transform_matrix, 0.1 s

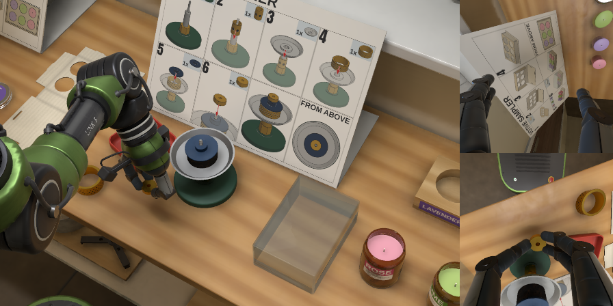R 367 -38 78, -1 10 -99, -8 99 10, 14, tips 0 -16 143, 12 15 145, -12 15 145. L 383 547 280, 35 29 -89, -94 11 -33, 126, tips 0 75 145, 12 -74 147, -12 -74 147. Base. Camera 39 -726 1154, 35 48 -80, 77 -64 -4
right matrix: -0.997 -0.082 -0.010 0.367 -0.082 0.991 0.102 -0.038 0.001 0.102 -0.995 0.078; gripper: 0.014; thumb: 0.000 -0.016 0.143; index: 0.012 0.015 0.145; middle: -0.012 0.015 0.145
left matrix: -0.001 -0.939 0.345 0.383 -0.952 0.107 0.287 0.547 -0.307 -0.328 -0.893 0.280; gripper: 0.126; thumb: 0.000 0.075 0.145; index: 0.012 -0.074 0.147; middle: -0.012 -0.074 0.147
base: 0.000 0.000 0.000

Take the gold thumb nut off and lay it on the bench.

right matrix: -0.997 0.081 0.005 0.363 0.081 0.992 0.101 -0.036 0.003 0.102 -0.995 0.032; gripper: 0.000; thumb: 0.000 0.005 0.133; index: 0.012 -0.003 0.137; middle: -0.012 -0.002 0.137
left matrix: -0.001 -0.938 0.346 0.383 -0.952 0.107 0.288 0.547 -0.307 -0.329 -0.893 0.280
